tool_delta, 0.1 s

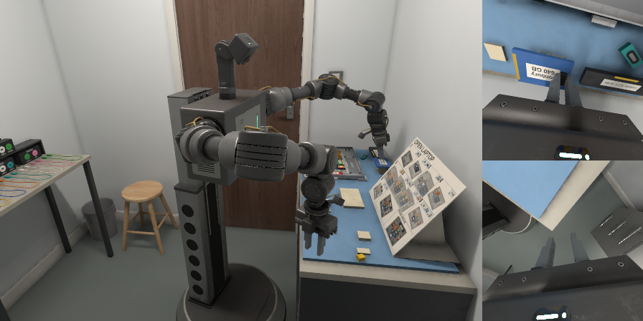R 190 605 719, 0 100 0, 68 0 -73, 31. L 680 627 1417, 21 98 -5, 20 0 98, 11. Base. Camera 1509, -2 40 92, 100 4 0

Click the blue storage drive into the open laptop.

R500500500 L528473477502500509490 B500500500
